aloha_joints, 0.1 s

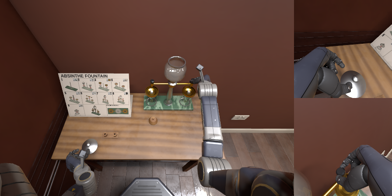R joints 8 22 -3 78 -11 -45 75, 658 -271 250, 62 36 -70, 50 -87 -1, 8, tips 16 32 124, 16 63 125, 6 45 62, -10 43 56, -22 42 51. L joints -39 -40 11 93 -59 -57 173, 302 341 90, 70 0 -71, 0 -100 0, 25, tips 16 -19 124, 15 -75 126, 6 -44 74, -10 -40 66, -22 -39 60. Torso joints 803. Base. Head 0 54. Camera 106 0 834, 59 0 -81, 0 -100 0
[-0.684, -0.703, 0.198, 1.632, -1.033, -1.002, 3.014, 0.26, 0.016, -0.019, 0.124, 0.015, -0.075, 0.126, 0.006, -0.044, 0.074, -0.010, -0.040, 0.066, -0.022, -0.039, 0.060, 0.146, 0.381, -0.048, 1.353, -0.199, -0.781, 1.312, 0.08, 0.016, 0.032, 0.124, 0.016, 0.063, 0.125, 0.006, 0.045, 0.062, -0.010, 0.043, 0.056, -0.022, 0.042, 0.051, 0.803, 0.000, 0.000, 0.000, 0.002, 0.941]

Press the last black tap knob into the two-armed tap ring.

[-0.685, -0.703, 0.198, 1.631, -1.033, -1.002, 3.014, 0.26, 0.016, -0.019, 0.124, 0.015, -0.075, 0.125, 0.006, -0.044, 0.074, -0.010, -0.040, 0.067, -0.021, -0.039, 0.060, 0.144, 0.378, -0.047, 1.337, -0.204, -0.763, 1.319, 0.00, 0.018, 0.062, 0.111, 0.021, 0.033, 0.111, 0.006, 0.045, 0.062, -0.010, 0.043, 0.056, -0.022, 0.042, 0.050, 0.803, 0.000, 0.000, 0.000, 0.005, 0.941]
